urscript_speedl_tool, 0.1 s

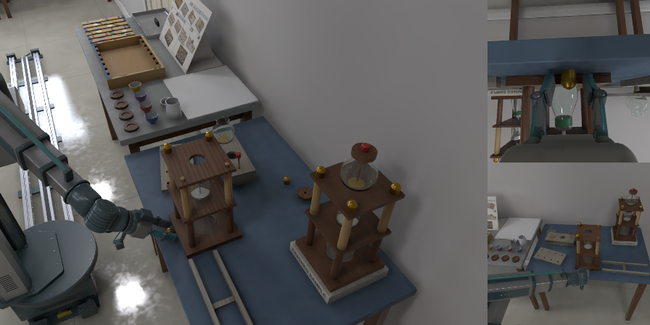R -237 990 795, 67 67 31, -42 0 91, 44. Camera 1011, 0 67 75, 100 1 0

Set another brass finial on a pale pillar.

speedl(in_tool([0.000, 0.000, 0.000, 0.00, 0.00, 0.00]), a=5)
rq_move(221)
